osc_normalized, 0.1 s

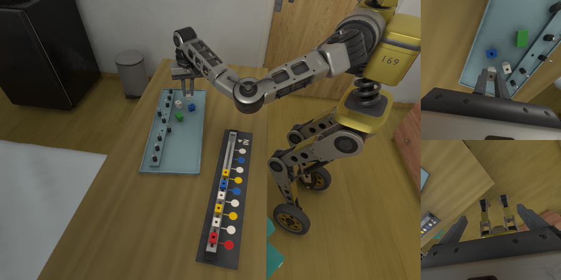R 341 -16 300, 0 0 -100, 0 -100 0, 110. L 494 396 66, 0 1 -100, 67 74 1, 17. Base. Camera -30 984 641, 39 -56 -73, -81 -59 1

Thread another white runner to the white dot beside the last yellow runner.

[0.000, 0.000, 0.000, 0.000, 0.000, 0.000, -1.00, -0.138, 0.033, 0.001, 0.000, 0.002, -0.050, 1.00, 0.000, 0.000, 0.000]
